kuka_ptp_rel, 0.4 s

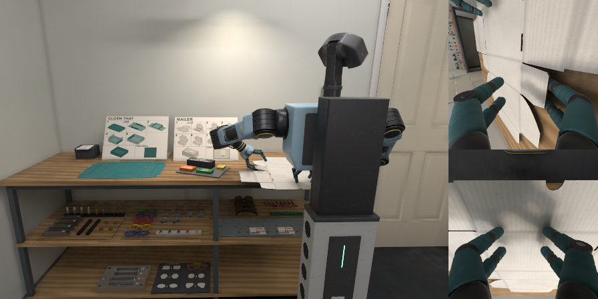R joints 46 26 -76 122 33 -101 -8, 376 -34 23, 33 0 -95, 0 100 0, 60, tips 19 -38 131, 19 38 131, -19 38 131, -19 -37 131. L joints 62 40 -71 60 120 -70 -85, 567 161 46, 0 -74 -67, 0 67 -74, 60, tips 18 39 131, 19 -38 131, -19 -38 131, -19 38 131. Torso joints 687. Base. Camera -952 429 514, 97 -4 -25, -4 -100 1

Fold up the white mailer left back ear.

R: PTP_REL {A1 5.04, A2 -5.67, A3 8.08, A4 -19.82, A5 15.78, A6 -0.28, A7 -12.75}
L: PTP_REL {A1 0.09, A2 -0.21, A3 -0.01, A4 -0.20, A5 -0.07, A6 -0.01, A7 0.04}
L: GRIP(60.2)
